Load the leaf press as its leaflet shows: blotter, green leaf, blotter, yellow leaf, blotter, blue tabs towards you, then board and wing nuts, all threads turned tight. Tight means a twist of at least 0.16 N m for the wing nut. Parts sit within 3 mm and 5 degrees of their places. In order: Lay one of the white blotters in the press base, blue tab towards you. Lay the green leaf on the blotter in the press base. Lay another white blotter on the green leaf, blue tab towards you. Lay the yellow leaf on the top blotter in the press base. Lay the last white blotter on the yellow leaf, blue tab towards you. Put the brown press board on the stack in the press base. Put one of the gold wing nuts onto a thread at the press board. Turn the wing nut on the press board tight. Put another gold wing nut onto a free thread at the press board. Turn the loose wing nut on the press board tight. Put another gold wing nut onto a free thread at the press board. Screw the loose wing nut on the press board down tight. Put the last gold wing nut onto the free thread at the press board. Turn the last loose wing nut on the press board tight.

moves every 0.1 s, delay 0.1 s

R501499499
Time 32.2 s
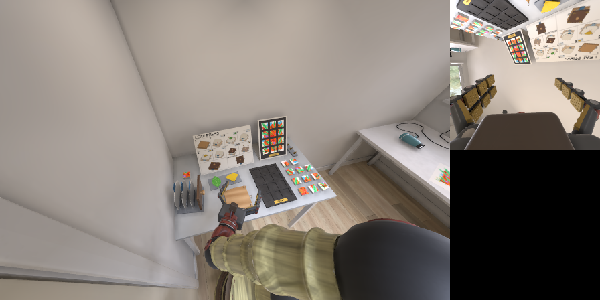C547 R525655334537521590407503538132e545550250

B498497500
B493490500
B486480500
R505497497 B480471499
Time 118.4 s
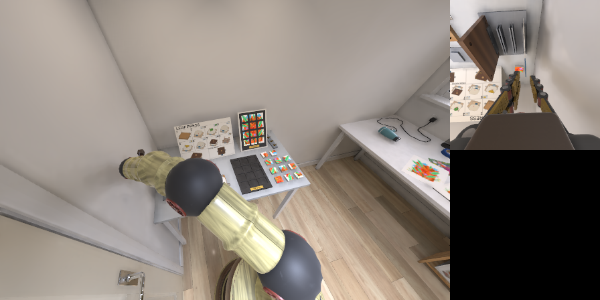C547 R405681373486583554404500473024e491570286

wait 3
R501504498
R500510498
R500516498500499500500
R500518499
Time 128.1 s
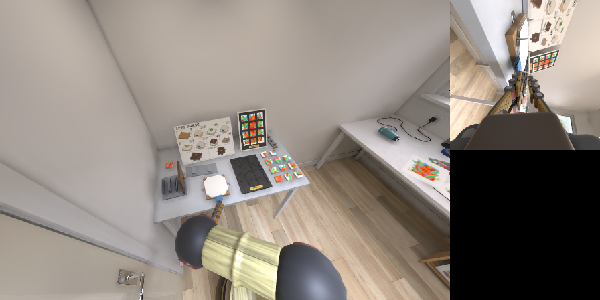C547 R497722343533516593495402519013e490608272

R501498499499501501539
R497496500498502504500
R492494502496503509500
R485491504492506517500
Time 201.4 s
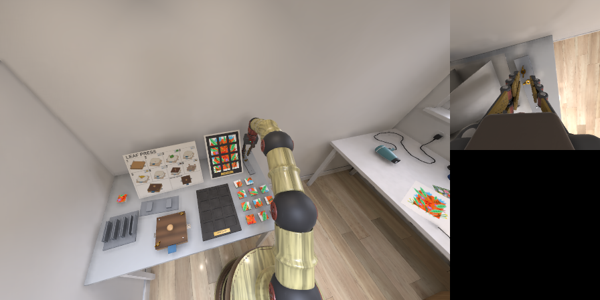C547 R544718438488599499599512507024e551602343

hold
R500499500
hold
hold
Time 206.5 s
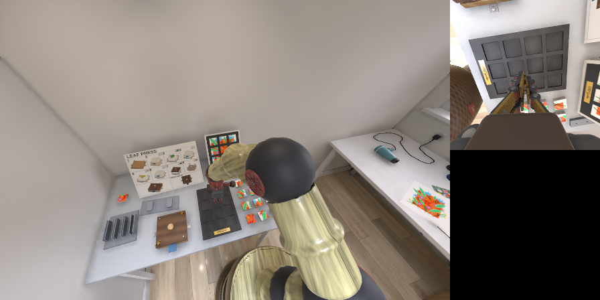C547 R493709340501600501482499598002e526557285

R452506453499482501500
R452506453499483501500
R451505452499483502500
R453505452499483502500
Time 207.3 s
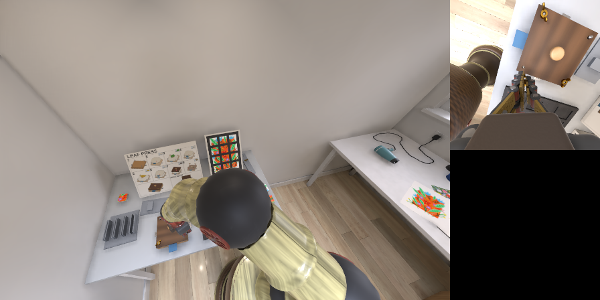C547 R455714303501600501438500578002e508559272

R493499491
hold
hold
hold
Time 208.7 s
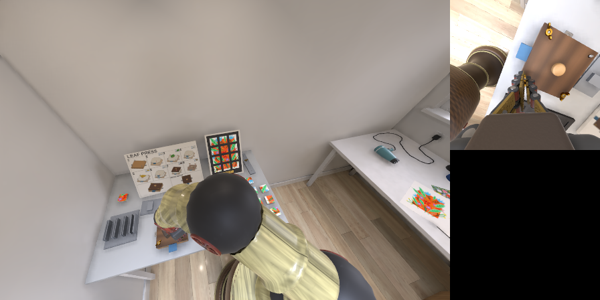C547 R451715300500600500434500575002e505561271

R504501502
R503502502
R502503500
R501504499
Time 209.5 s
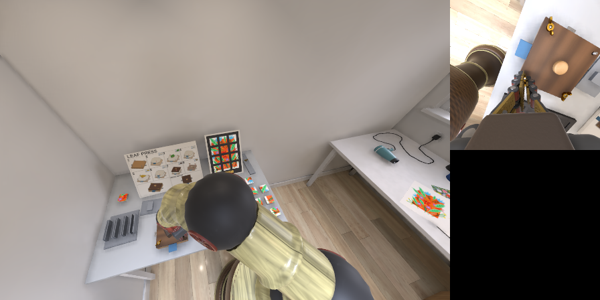C547 R452718301500600500434500575002e504562273

hold
hold
hold
R501498499499500501500
R500499499
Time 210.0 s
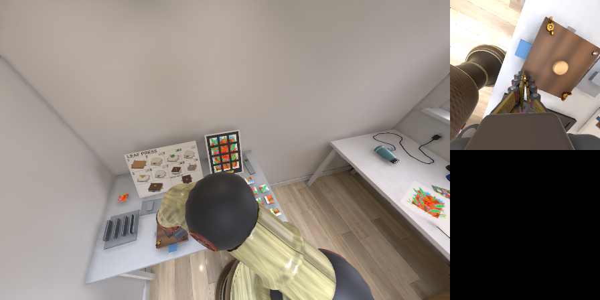C547 R452718301500600500434500575002e504562272

R499500498
R499500499
R499500501
R501499500
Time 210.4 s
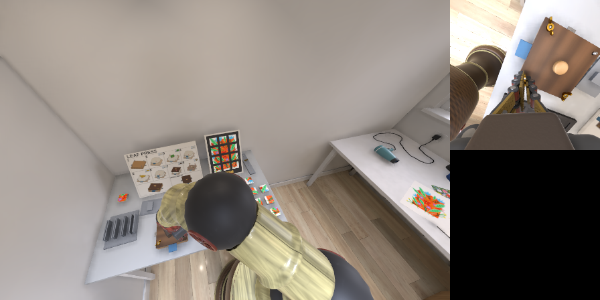C547 R452718301500600500434500575002e503562273

hold
hold
hold
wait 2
R500500501500508501500
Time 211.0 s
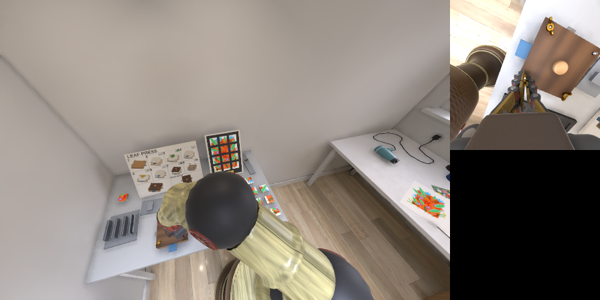C547 R452718301500600500434500575002e504562273

R500501501500518501500
R500501501499534501500
R500501501499548501500
R500501501499555501500
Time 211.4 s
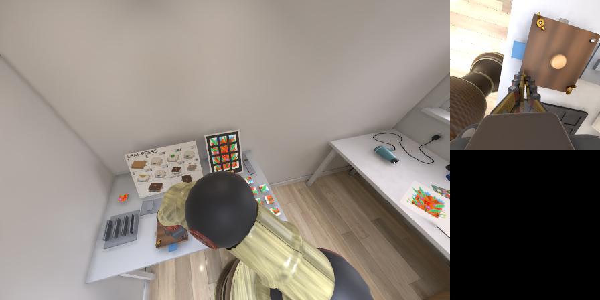C547 R452718302500600499456500590002e504562274

R500501501500557501500
R500501501500557501500
R500501501500557501500
R501501501499558501500
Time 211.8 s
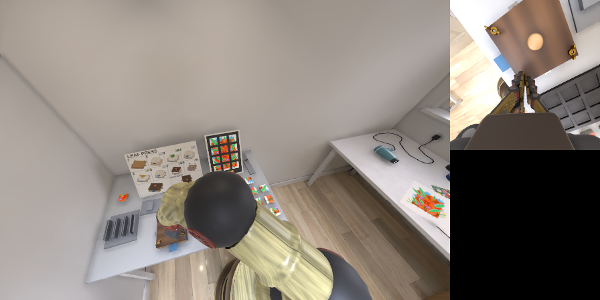C547 R452718302500600500534500594002e503562274

R501501501500558501500
R501501501500557501500
R500500501500553501500
R501499501500534501500
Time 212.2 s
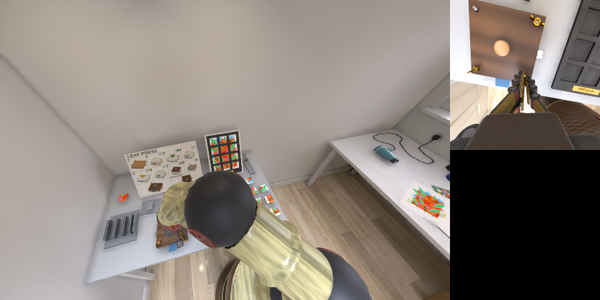C547 R452718302500600499593500538002e503562274

R501497501500513500500
R501496501500503500500
hold
hold
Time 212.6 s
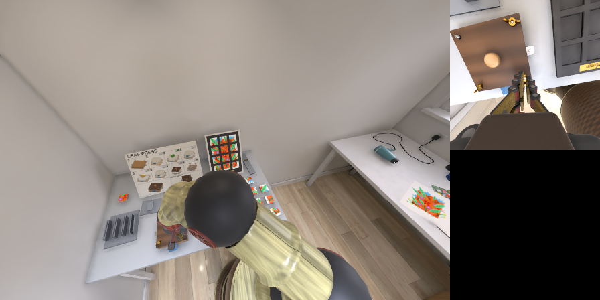C547 R453718301500600499600500508002e504562274

R502498499
hold
hold
hold
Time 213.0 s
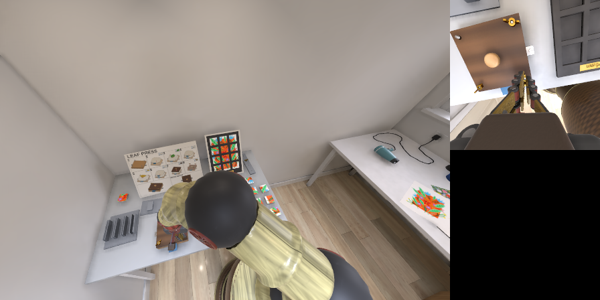C547 R453718301500600499600500508002e504562273

R501498499
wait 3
R501497500500500500515
R501496501
R501496501500501501500
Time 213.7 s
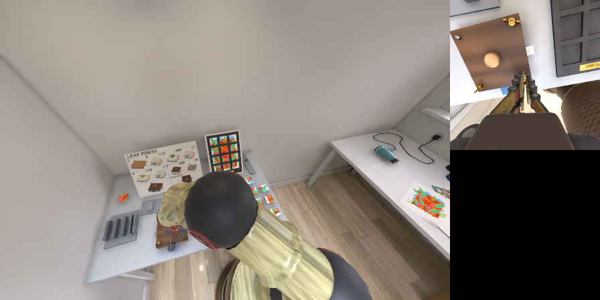C547 R453718301500600499600500508002e504562273

R501495501
R501493501501500500500
R501493499
R500492498501499500500
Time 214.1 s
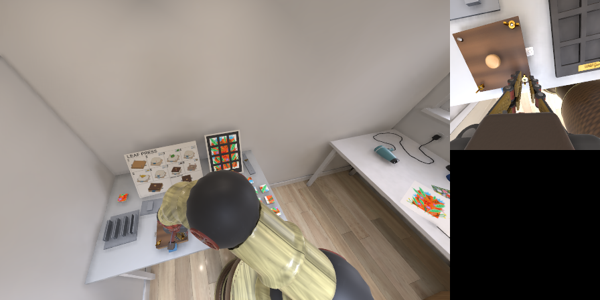C547 R452716301500600500600500508020e505561273

R501491498
R501493499
hold
hold
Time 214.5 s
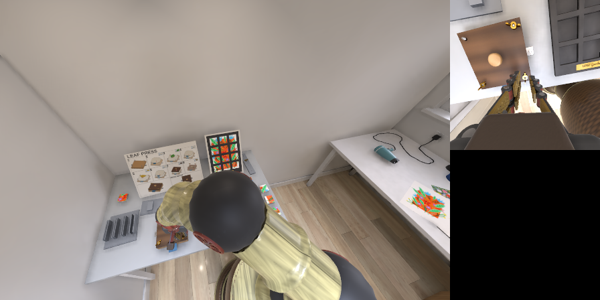C547 R452714301499600501600500508021e506559272

R501498499
R500498499500500500479
R492500497
R485502496
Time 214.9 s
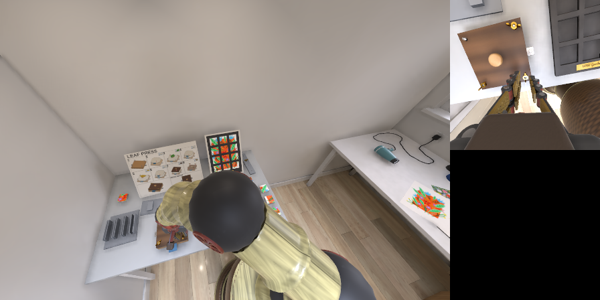C547 R452714301500600500600500508021e506559272

R487505497
R494507499
R500506503
R502503508
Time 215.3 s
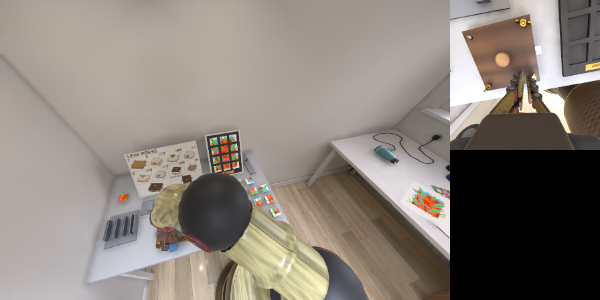C547 R447717301500600500600500508002e502562272

R505500516
R510499521500500500500
R519499516
R527499504
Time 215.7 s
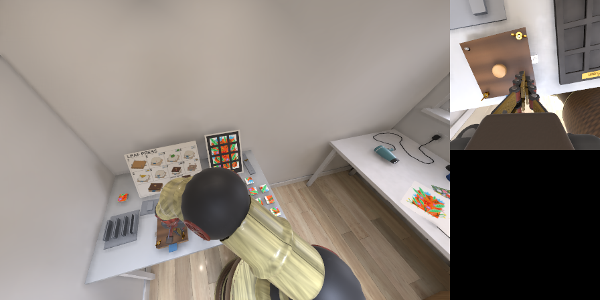C547 R450718308500600500600500508000e502563276

R526498485
R521499470
R507499462
R493499463
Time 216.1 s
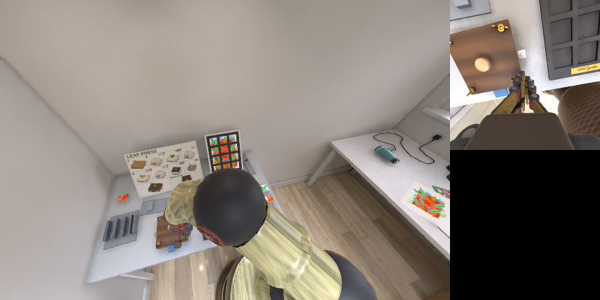C547 R459718300500600500600500508000e507560273

R480499478
R474499494
R474499513
R481498528499500501500
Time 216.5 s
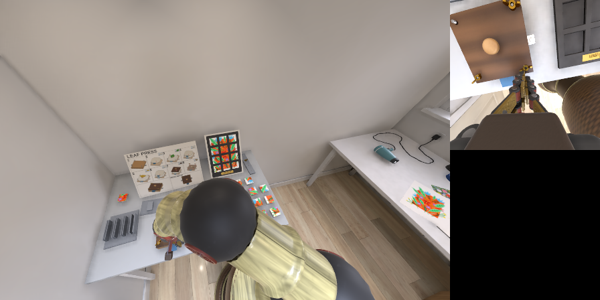C547 R450718295501600501600499508000e503561270

R497498535
R512498533
R523498520
R528498503
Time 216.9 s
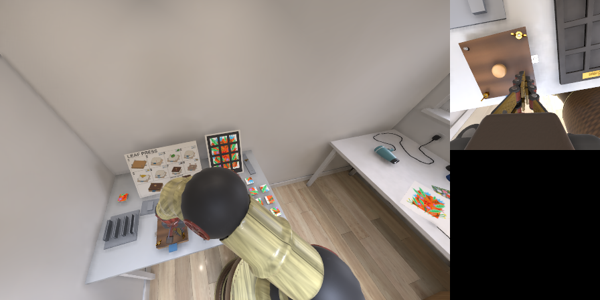C547 R451718308500600499600500508000e502563276

R525498483
R519499468
R505499461
R490499465
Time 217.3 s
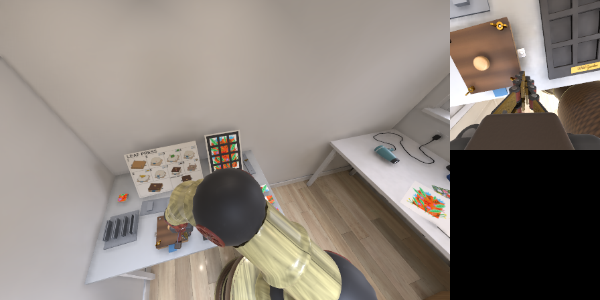C547 R459718300500600500600500508000e507560273

R479499480
R474499497
R475499516
R483499530
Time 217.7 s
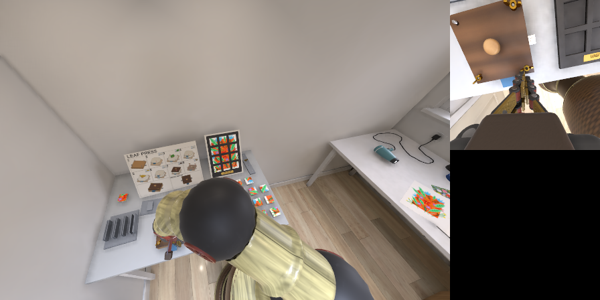C547 R450718295500600501600500508000e503561270

R499498535
R513497532
R524498517
R528498500
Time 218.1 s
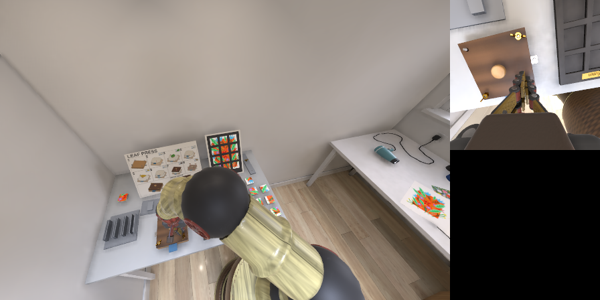C547 R451718308500600499600500508000e502563276

R524498480
R517499467
R504500461
R488499467
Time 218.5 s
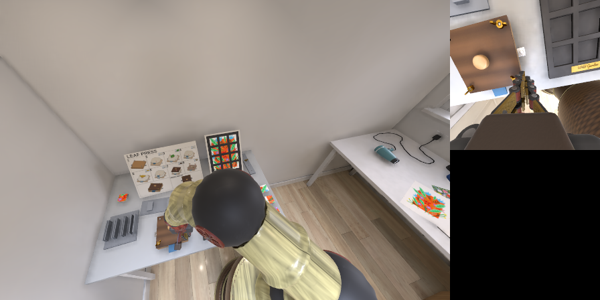C547 R458719299500600500600500508000e507560273

R478499483
R473499500
R475498518
R486498531
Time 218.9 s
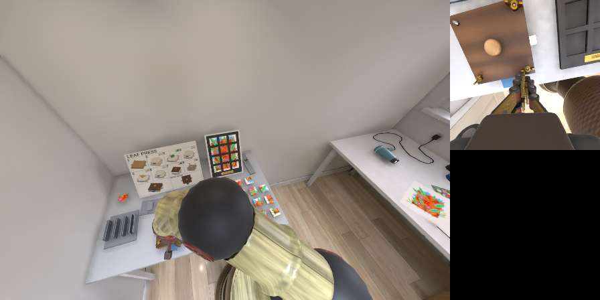C547 R449719295500600501600500508000e502562270

R502498535
R515498530
R525498514
R527497499
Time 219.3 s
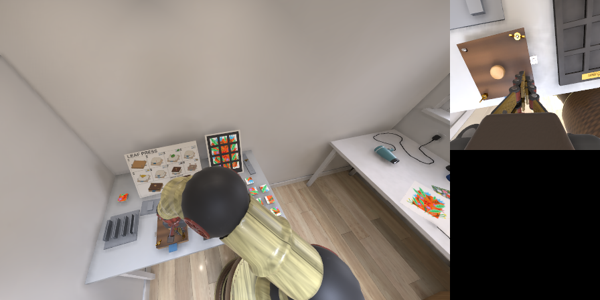C547 R451719308500600499600500508000e502563276

R518491493
R508487495
R501489498
hold
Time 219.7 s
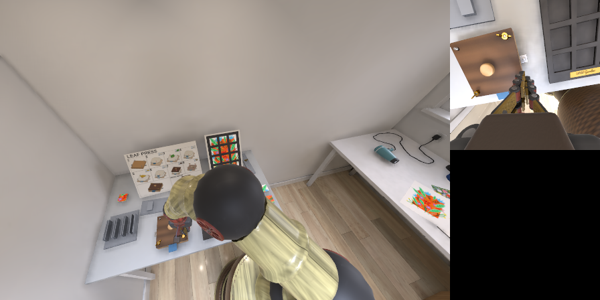C547 R456715307499600500600501508000e507560275

hold
hold
hold
R500498498500490500525
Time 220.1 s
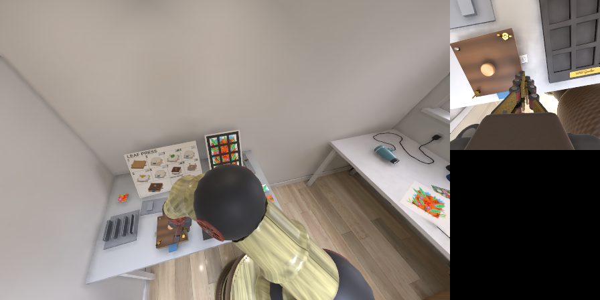C547 R457715307500600500600500508000e507560275

R499498496500479500500
R497498494501465500500
R496498493501453500500
R496498492501447499500
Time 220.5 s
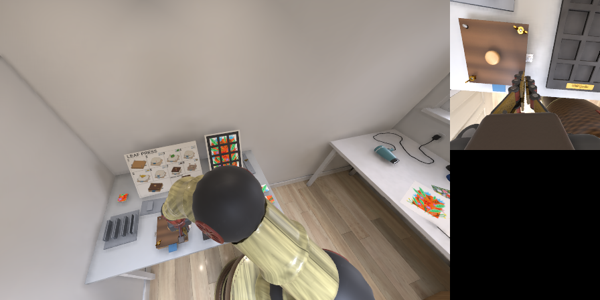C547 R455715305500600500589500545004e507560274

R495499492500446499500
R495499492500447500500
R496500492500449500500
R498503493500460500500
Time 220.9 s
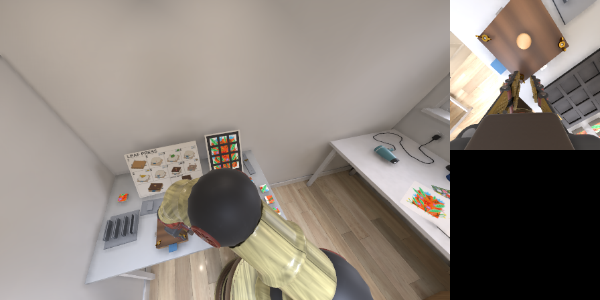C547 R453715302500600500532500595025e505560273

R499508495500474500500
R500509498500488500500
R500507499
R501503500
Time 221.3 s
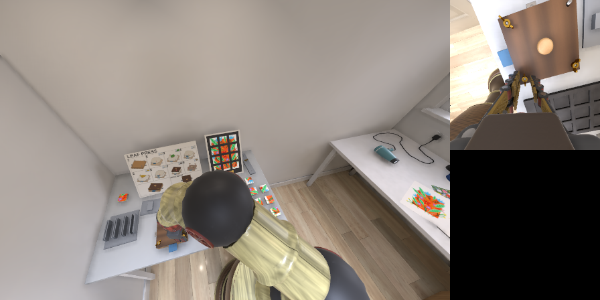C547 R452719301501600500499500600025e503562273

R502500499
hold
hold
R501499499501502500475
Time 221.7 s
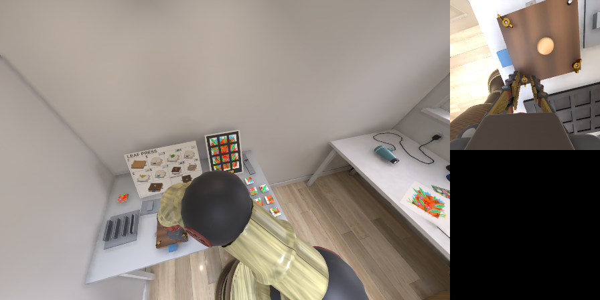C547 R452720301500600500499500600025e502563274

R501499499500508500500
R501498499500527501500
R501498500500546501500
R501498499500555500500
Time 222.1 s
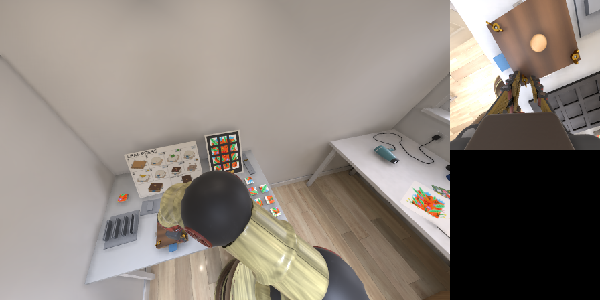C547 R452720301500600500526500596022e502563274

R501499499499556500500
R501498499499556501500
R501498499500556501500
R501498499500557501500
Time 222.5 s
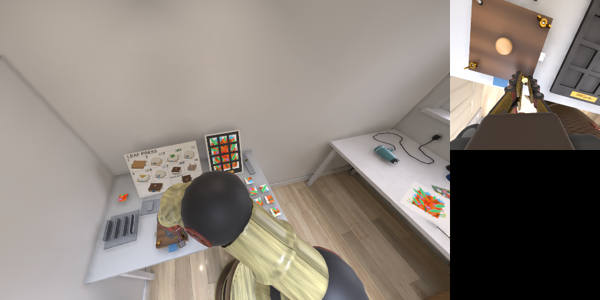C547 R452720301500600500589500546011e502563274

R501498499500555501500
R500498499500545501500
R500498500500535501500
R500498500500530501500
